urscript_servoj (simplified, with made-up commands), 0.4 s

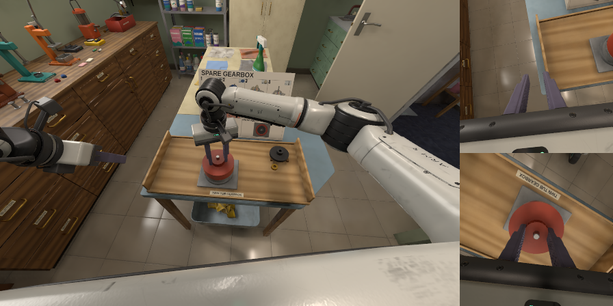R joints 76 9 -82 79 -105 93 -121, 474 6 113, 0 0 -100, -18 98 0, 45. L joints 47 82 -49 130 -113 67 37, 451 318 189, 49 -11 -87, -21 -98 0, 30. Torso joints 391. Base. Head -5 52. Camera 145 -7 573, 61 -6 -79, -9 -100 0
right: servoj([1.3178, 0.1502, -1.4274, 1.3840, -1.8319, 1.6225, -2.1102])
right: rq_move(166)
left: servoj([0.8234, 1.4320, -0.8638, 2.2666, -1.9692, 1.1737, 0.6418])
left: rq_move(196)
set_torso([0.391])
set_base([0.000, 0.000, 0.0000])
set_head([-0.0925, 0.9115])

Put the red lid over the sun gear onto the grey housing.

right: servoj([1.3043, 0.1490, -1.4378, 1.3757, -1.8425, 1.6065, -2.1144])
right: rq_move(186)
